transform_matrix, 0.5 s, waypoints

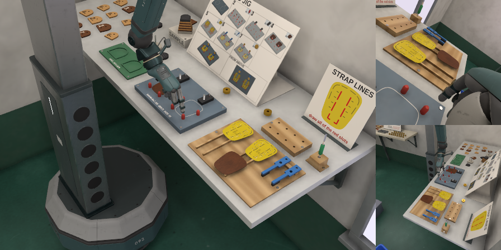R 139 -351 891, 16 -3 -99, -4 -100 3, 57, tips 15 -2 125, 15 96 126, 6 44 74. Base. Camera -506 -1285 1823, 44 59 -67, 81 -59 2
matrix: 0.987 -0.041 0.156 0.139 -0.036 -0.999 -0.033 -0.351 0.158 0.027 -0.987 0.891; gripper: 0.057; thumb: 0.015 -0.002 0.125; index: 0.015 0.096 0.126; middle: 0.006 0.044 0.074
base: 0.000 0.000 0.000

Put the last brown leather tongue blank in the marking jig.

matrix: 0.997 0.003 0.082 0.140 0.005 -1.000 -0.021 -0.544 0.081 0.022 -0.996 0.892; gripper: 0.056
